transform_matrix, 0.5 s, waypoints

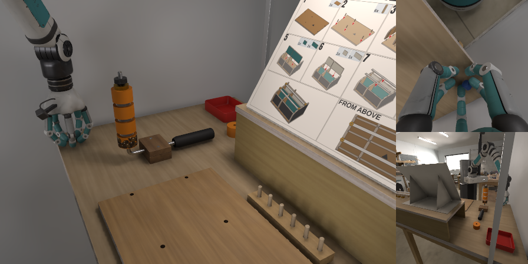R 590 77 16, -1 0 -100, 74 68 -1, 31, tips 0 -23 145, 22 -7 145, 15 17 146, -15 19 145, -22 -7 145. Base. Camera -90 -503 455, 85 26 -45, 29 -96 0
matrix: -0.677 0.736 -0.006 0.590 0.736 0.677 -0.003 0.077 0.002 -0.006 -1.000 0.016; gripper: 0.031; thumb: 0.000 -0.023 0.145; index: 0.022 -0.007 0.145; middle: 0.015 0.017 0.146; ring: -0.015 0.019 0.145; little: -0.022 -0.007 0.145
base: 0.000 0.000 0.000

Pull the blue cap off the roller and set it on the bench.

matrix: -0.736 0.677 -0.001 0.595 0.677 0.736 -0.005 0.070 -0.002 -0.004 -1.000 0.056; gripper: 0.027; middle: 0.012 0.016 0.145; ring: -0.013 0.018 0.145; little: -0.021 -0.007 0.145
